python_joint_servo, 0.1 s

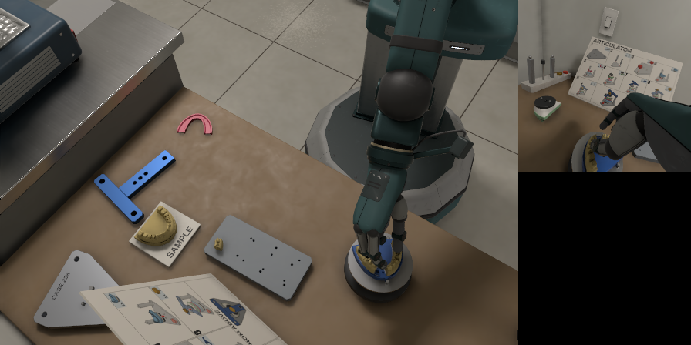R joints -5 24 106 1 35, 687 88 103, 25 37 -89, 92 -38 10, 11, tips 15 28 124, 15 66 126, 6 44 74. Torso joints 491. Camera 987 71 797, -45 -27 -85, -39 92 -9
arm.servo_j([-0.090, 0.417, 1.848, 0.015, 0.617])
arm.gripper.move(0.011)
arm.move_thumb(0.015, 0.028, 0.124)
arm.move_index(0.015, 0.066, 0.126)
arm.move_middle(0.006, 0.044, 0.074)
torso.move(0.491)

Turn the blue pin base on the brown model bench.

arm.servo_j([-0.083, 0.412, 1.872, -0.009, 0.765])
